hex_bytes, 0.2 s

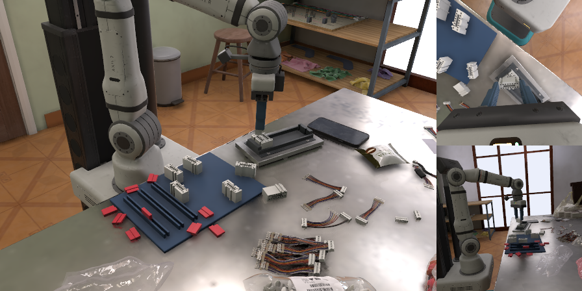R 102 429 815, 1 100 0, 12 0 99, 43. Camera 1271, 1 52 85, 100 -1 0

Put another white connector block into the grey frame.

74686582780080E410B18
